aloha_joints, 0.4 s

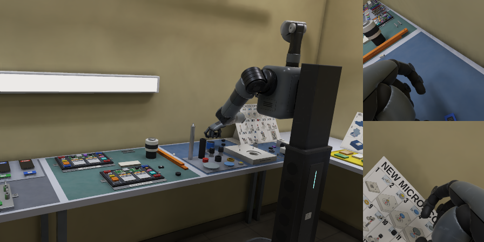R joints 18 43 12 113 49 -95 3, 561 -386 325, 0 0 -100, 98 22 0, 16, tips 17 24 108, 26 69 109, 6 44 75, -13 40 67. L joints 43 3 -60 64 10 -105 144, 578 15 61, 18 -6 -98, -15 -99 4, 24, tips 17 -18 108, 26 -74 109, 6 -44 75, -13 -40 67. Torso joints 699. Base. Camera -945 1305 588, 81 -55 -21, -54 -84 8
[0.754, 0.058, -1.053, 1.123, 0.178, -1.832, 2.516, 0.25, 0.017, -0.018, 0.108, 0.026, -0.074, 0.109, 0.006, -0.044, 0.075, -0.013, -0.040, 0.067, 0.313, 0.751, 0.202, 1.980, 0.861, -1.651, 0.049, 0.17, 0.017, 0.024, 0.108, 0.026, 0.069, 0.109, 0.006, 0.044, 0.075, -0.013, 0.040, 0.067, 0.699, 0.000, 0.000, 0.000]

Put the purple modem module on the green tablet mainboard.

[0.814, -0.045, -1.104, 0.898, 0.238, -1.727, 2.613, 0.25, 0.017, -0.018, 0.108, 0.026, -0.074, 0.109, 0.006, -0.044, 0.075, -0.013, -0.040, 0.066, 0.313, 0.751, 0.202, 1.981, 0.862, -1.652, 0.049, 0.17, 0.017, 0.024, 0.108, 0.026, 0.069, 0.109, 0.006, 0.044, 0.075, -0.013, 0.040, 0.067, 0.699, 0.000, 0.000, 0.000]
